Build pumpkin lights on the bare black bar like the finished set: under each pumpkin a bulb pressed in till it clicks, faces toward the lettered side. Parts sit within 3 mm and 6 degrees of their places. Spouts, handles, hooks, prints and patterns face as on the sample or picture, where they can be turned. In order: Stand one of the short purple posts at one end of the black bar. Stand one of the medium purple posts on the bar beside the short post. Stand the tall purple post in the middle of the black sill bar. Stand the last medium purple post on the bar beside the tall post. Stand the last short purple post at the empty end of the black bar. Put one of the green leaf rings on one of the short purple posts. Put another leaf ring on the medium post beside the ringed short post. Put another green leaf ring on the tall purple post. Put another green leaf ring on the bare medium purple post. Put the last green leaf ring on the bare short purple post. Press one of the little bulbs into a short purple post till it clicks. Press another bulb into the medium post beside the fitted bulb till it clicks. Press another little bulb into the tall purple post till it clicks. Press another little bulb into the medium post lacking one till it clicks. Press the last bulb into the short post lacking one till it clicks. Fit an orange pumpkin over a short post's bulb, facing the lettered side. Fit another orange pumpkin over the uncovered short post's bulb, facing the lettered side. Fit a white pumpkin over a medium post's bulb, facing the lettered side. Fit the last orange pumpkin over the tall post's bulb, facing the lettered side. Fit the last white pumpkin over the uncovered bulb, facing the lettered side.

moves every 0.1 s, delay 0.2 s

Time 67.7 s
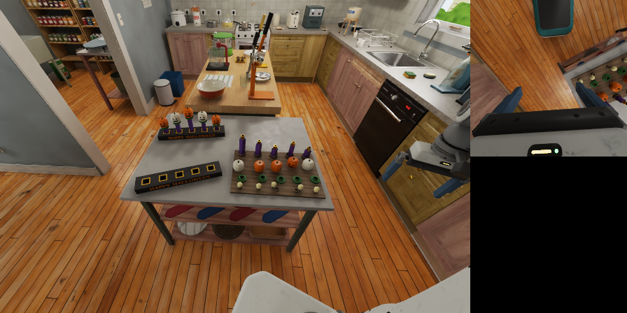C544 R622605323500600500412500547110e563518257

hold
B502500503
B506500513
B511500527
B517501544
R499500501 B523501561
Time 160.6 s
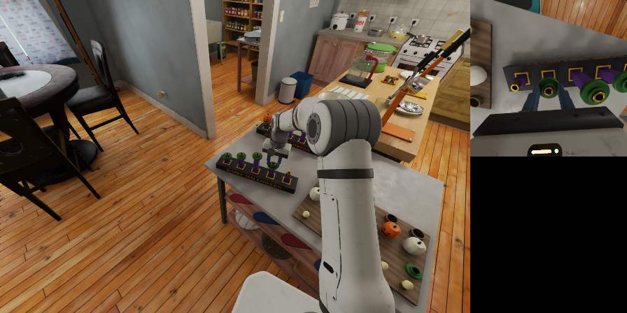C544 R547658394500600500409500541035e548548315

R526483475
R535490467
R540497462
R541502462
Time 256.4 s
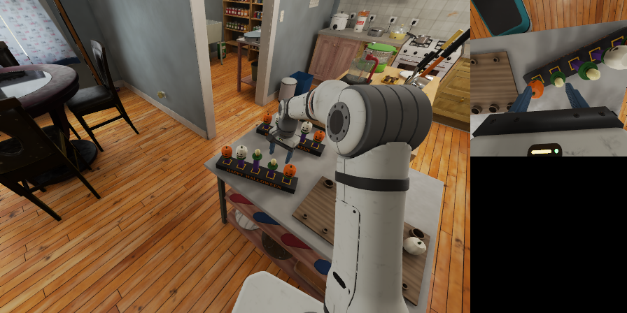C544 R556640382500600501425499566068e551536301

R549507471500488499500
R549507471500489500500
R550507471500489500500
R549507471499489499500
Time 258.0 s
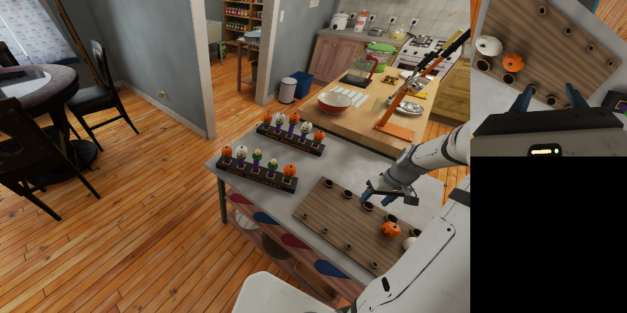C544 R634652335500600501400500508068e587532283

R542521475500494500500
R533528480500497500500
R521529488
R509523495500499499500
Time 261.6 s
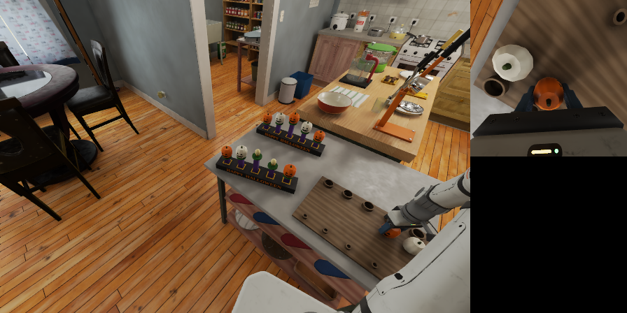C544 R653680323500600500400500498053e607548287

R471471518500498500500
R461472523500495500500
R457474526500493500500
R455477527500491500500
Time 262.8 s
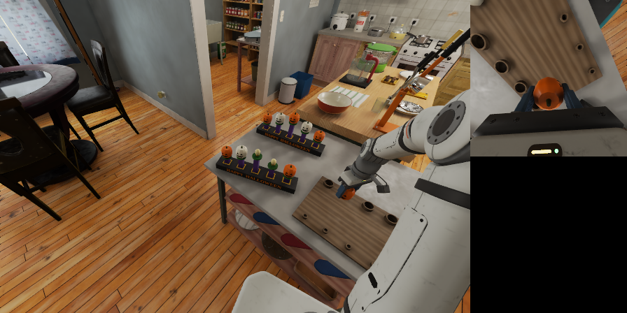C544 R603652355501600500406501467053e574532291

R454481527501491501500
R455481528500491500500
R455481528500490500500
R454481528500490501500
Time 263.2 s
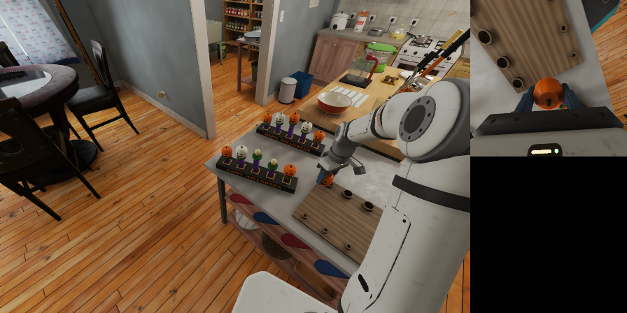C544 R587645365500600500410500457053e565531293

R454481528500491501500
R455481528500491501500
R455482528500490500500
R454481528501490500500
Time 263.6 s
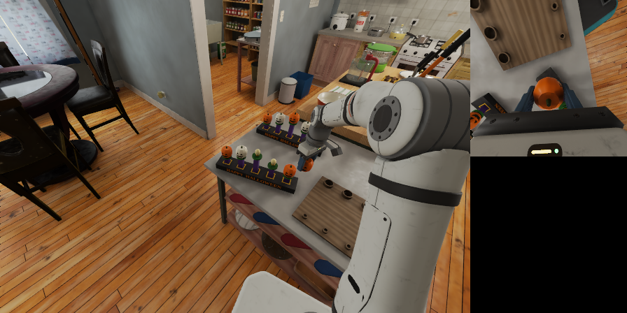C544 R569637377500600500417500445053e557532297

R454481528501491500500
R454483528500491501500
R454485528500491501500
R453490529500491501500
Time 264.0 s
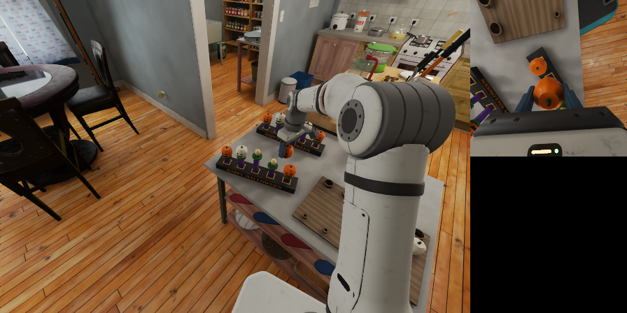C544 R550630388500600500425500434053e549536302

R454496528501492500500
R462510523501495500500
R473521516
R487523508
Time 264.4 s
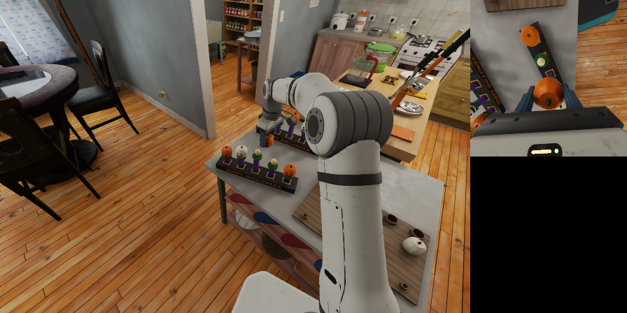C544 R532628399500600501432500426053e541543310

R496518503
R500509500
R500503499
hold
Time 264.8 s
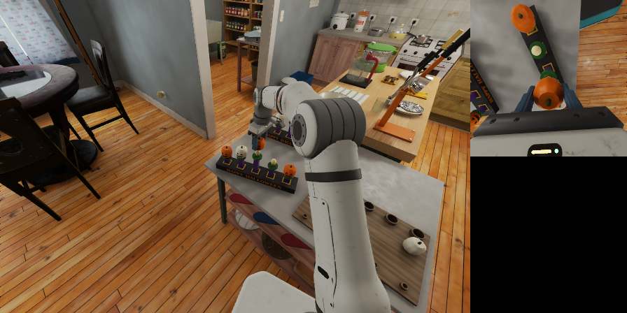C544 R528636402500600501432500426053e539547314

hold
hold
R500506501
R500514501
R501522500
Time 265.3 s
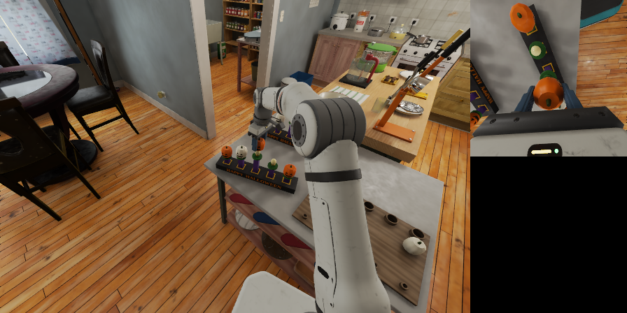C544 R529636402500600501432500426053e540547314

R500524500
R500522499
R500516500
R500509500
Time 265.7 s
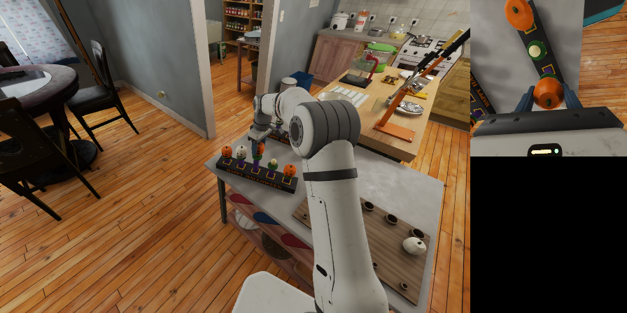C544 R529645402500600501432500426053e539550317

hold
hold
R500501500500500500511
hold
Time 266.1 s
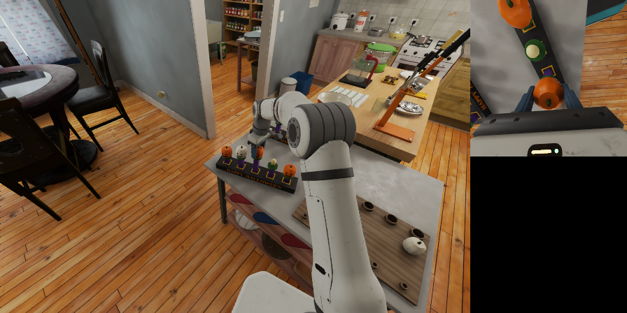C544 R529648402500600501432500426053e539551317

hold
hold
R500495499
R500487500
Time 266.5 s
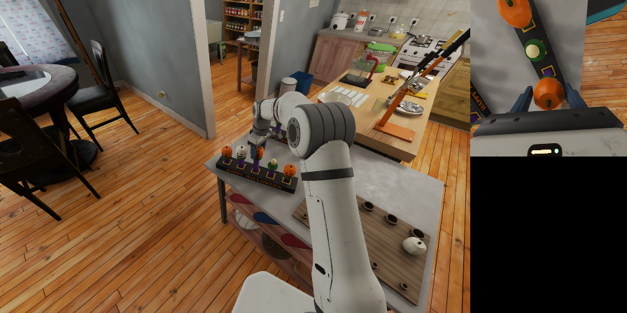C544 R529648402499600501432500426064e539551317

R501477499
R502468499
R512468492500499500504
R528477483500498500500
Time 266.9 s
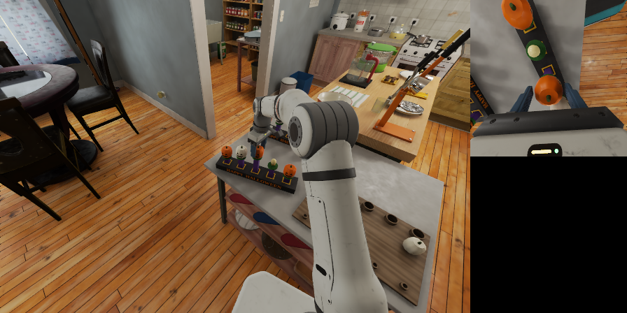C544 R529642402500600501432500426064e540548315

R542489474500497500500
R548497470500495500500
R549502469500494500500
R549506469499493500500
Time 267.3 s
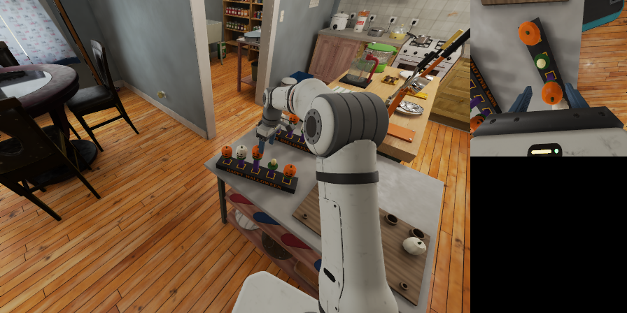C544 R541634394499600501435501424068e546539306

R550508469499493499500
R550508469500493499500
R549508469500493499500
R549508469500493500500
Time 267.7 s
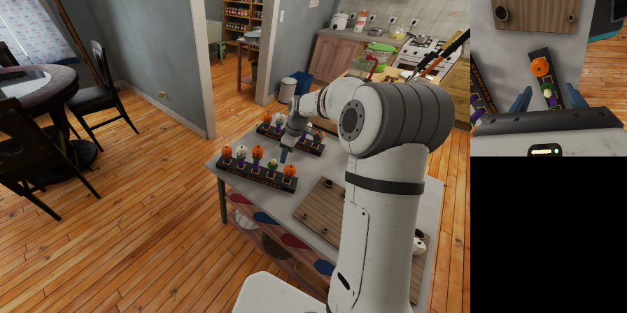C544 R561637381499600501443500418068e555533298

R549509469499493500500
R549509469499493499500
R549508469500493499500
R549508469500493499500
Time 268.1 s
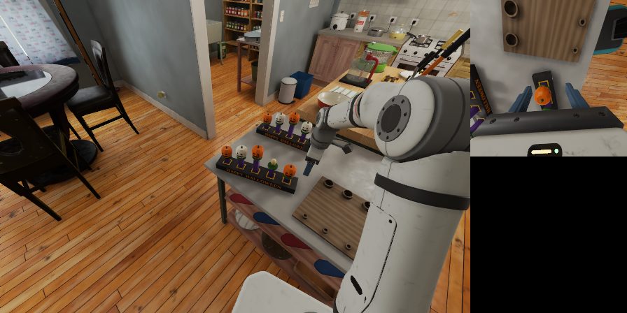C544 R581640368499600501451500413068e563530292

R550509469500493500500
R550508469500493500500
R549508469500493499500
R549508469499493499500
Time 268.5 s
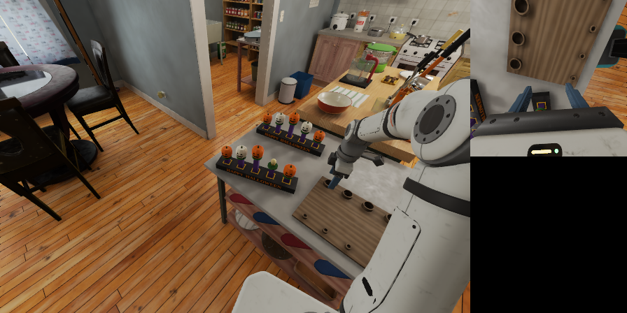C544 R601644355499600501460500408068e571529287

R549509469499493499500
R550509470500493499500
R549508469500493499500
R549508469500493500500
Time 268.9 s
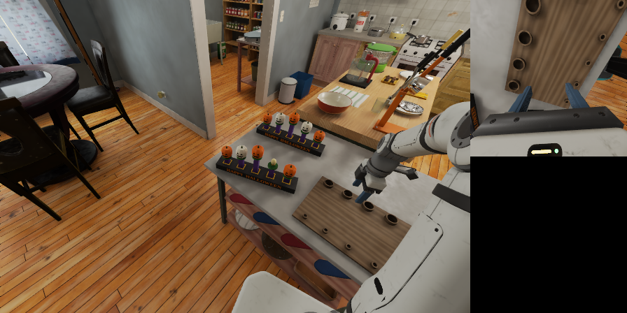C544 R624648341500600501471501404068e580530283

R549509470500493500500
R549509469499493499500
R549509469499494499500
R549509469500494499500
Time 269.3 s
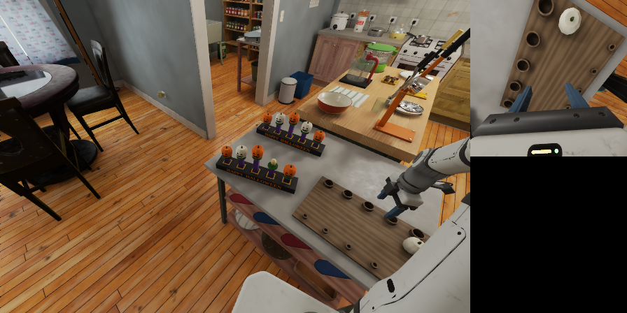C544 R641651330499600501480501402068e591533280

R549512470500494500500
R548514470500494500500
R544518473500495499500
R538524476500497499500
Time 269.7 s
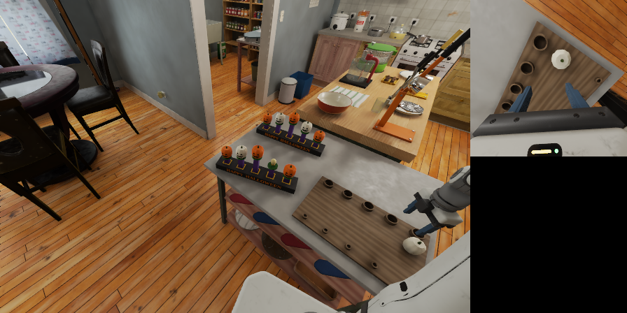C544 R661655317499600500489500401068e603539276

R526525484
R512522492
R503514498
R499506500
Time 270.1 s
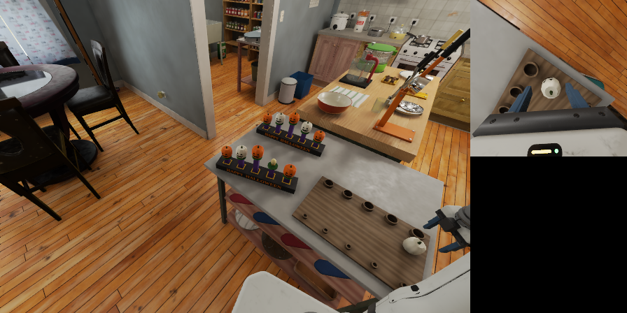C544 R675666308500600501492501400068e612546275

hold
hold
hold
R497494500500502500500
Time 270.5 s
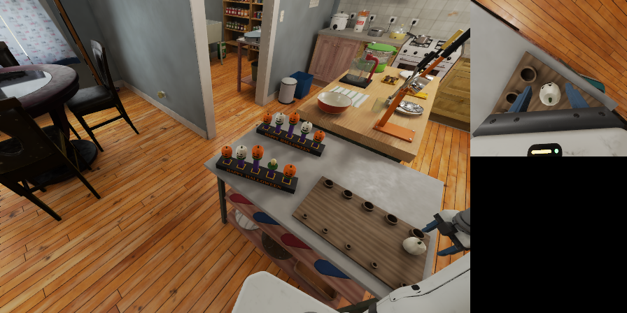C544 R675667308500600500492500400068e613547276

R494490500500505500500
R490490500500511500500
R487495500500516500500
R486501501500519500500
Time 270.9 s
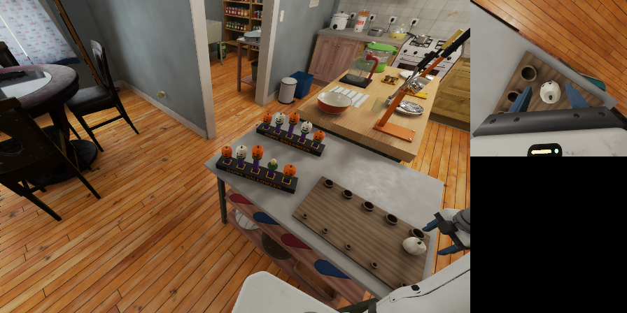C544 R673664308500600500485500401068e611544275

R485507501500519500500
R489517501500513500500
R493525500500507500500
R497529500
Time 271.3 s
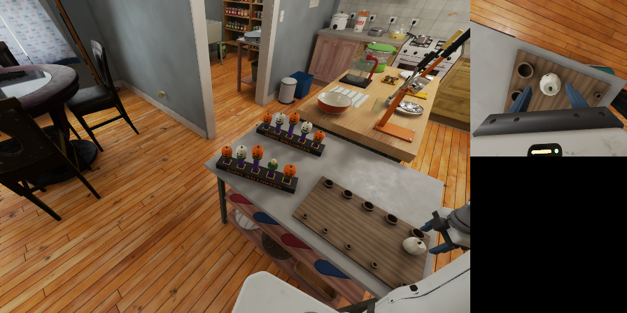C544 R667666308500600500463501407068e609543276

R498528500
R499523500500500500500
R500517500
R501509500
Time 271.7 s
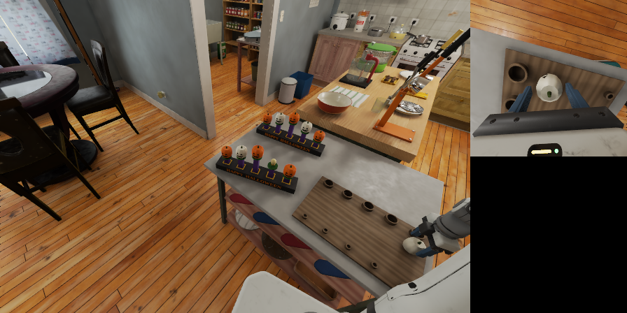C544 R666677309500600500459500409068e614549279

hold
hold
R499499499500500500497
hold
R500500500
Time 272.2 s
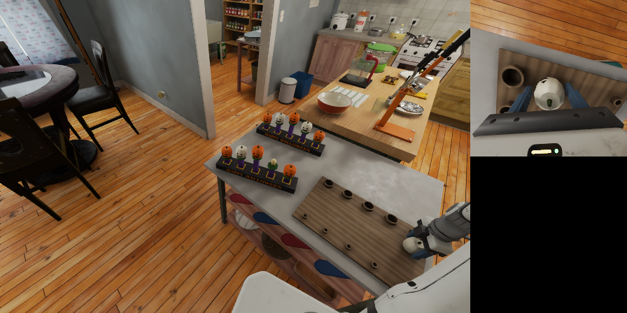C544 R666681309500600500459500409068e615550279

R500500500500500500497
R500500500
R500500500500500500497
hold
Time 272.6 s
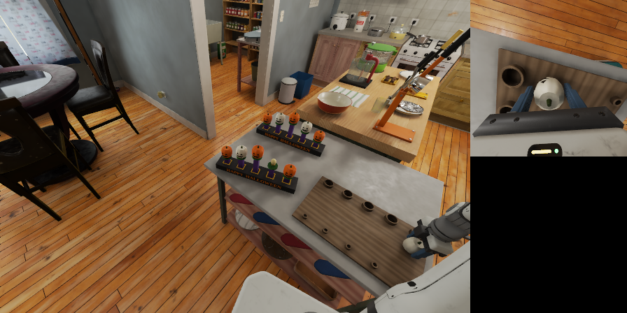C544 R666681308500600500459500409062e615550279

R500500500500500500497
hold
R500499500500500500497
hold
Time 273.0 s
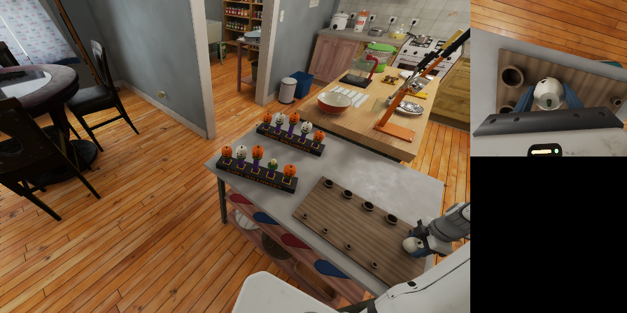C544 R666681309500600500459500409056e615550279

R500500500500500500497
hold
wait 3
R497492501
R493483505500501500500
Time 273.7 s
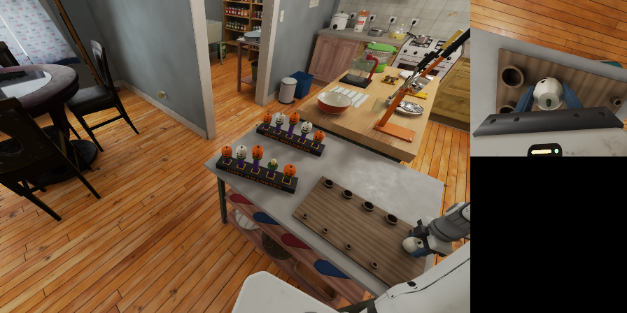C544 R666681309500600500459500409054e615550279

R481474513500504500500
R468471522500509500500
R459472529500516500500
R455476531500522500500
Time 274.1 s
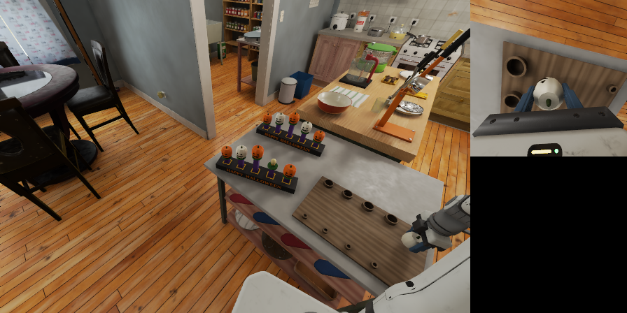C544 R659672314500600500454500411054e607544280

R453480531500526501500
R453481532500527501500
R453482533500528501500
R453482532500528500500
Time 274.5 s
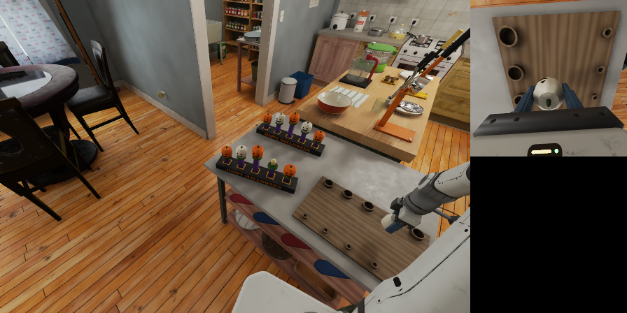C544 R641663327500600500427500432054e594536283

R453482532500528500500
R453482532501528500500
R453483532501528501500
R453483532501527501500
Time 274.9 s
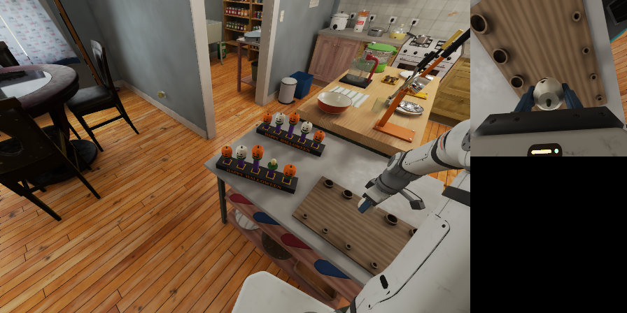C544 R622656340501600500406501465054e582532286

R453483533500527501500
R453482533500528501500
R453482533500528501500
R453482532501528500500
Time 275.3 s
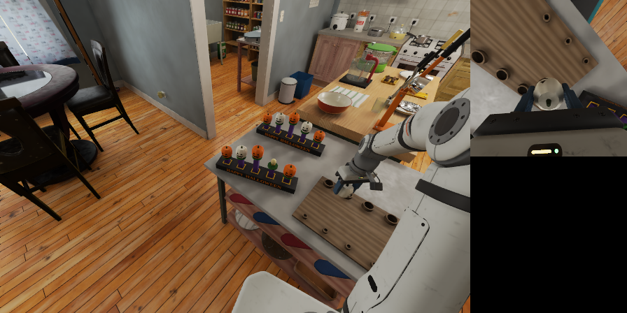C544 R602649354500600500400500503054e572530289

R453483532500528500500
R453483532500528501500
R453483533500528501500
R453483533501528500500
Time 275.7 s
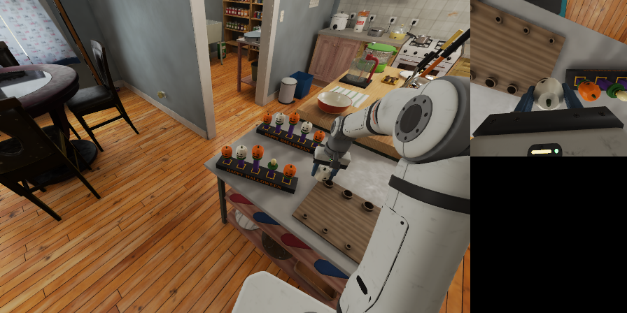C544 R583642367501600500409501542054e563531293

R452484532501528500500
R452486532500528501500
R452490533500526501500
R453497533501523501500
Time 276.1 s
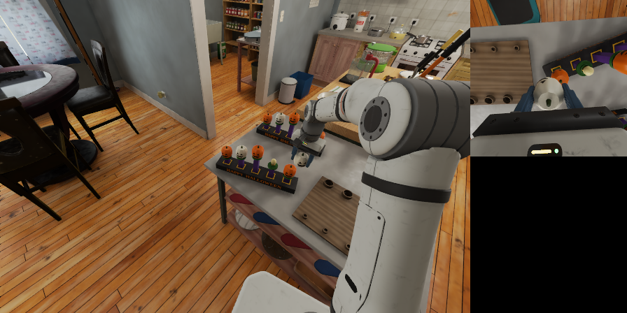C544 R564635381501600500432500574054e555534299

R460510528501516500500
R471522520500508500500
R485525511
R495519504
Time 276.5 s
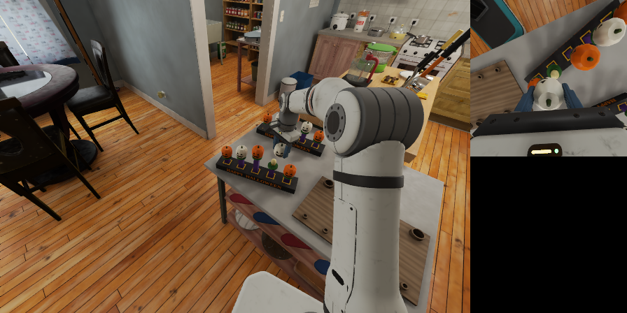C544 R548638392501600500451500587054e548541308

R500509500
hold
hold
hold
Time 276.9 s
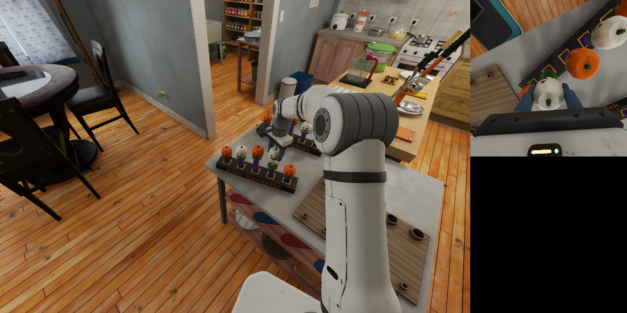C544 R546643394500600500451500587054e547543310

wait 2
R500507500
R500515499
R500523499
R500524500
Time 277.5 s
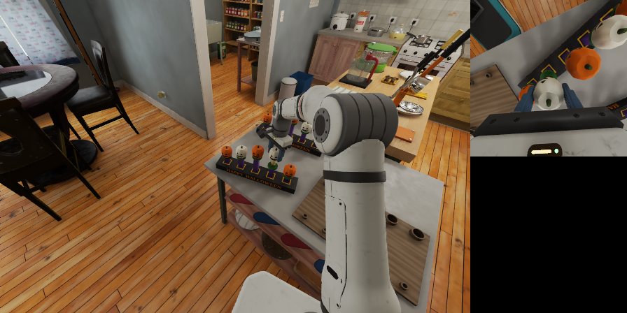C544 R546646394500600500451500587054e547544311

R500522500
R500517500
R500509500
hold
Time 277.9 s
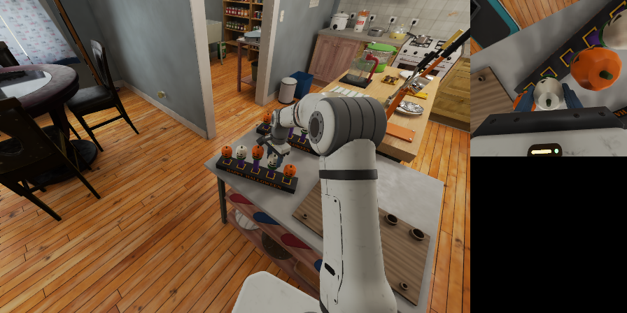C544 R546655393500600500451500587054e547547314

hold
R500502500500500500510
hold
hold
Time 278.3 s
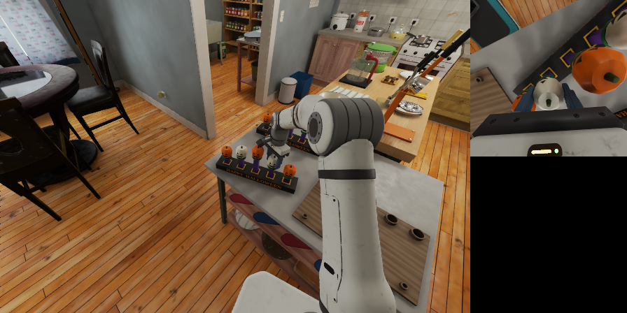C544 R546656394500600500451500587057e547548315

hold
R500498499
R500492499
R500483500
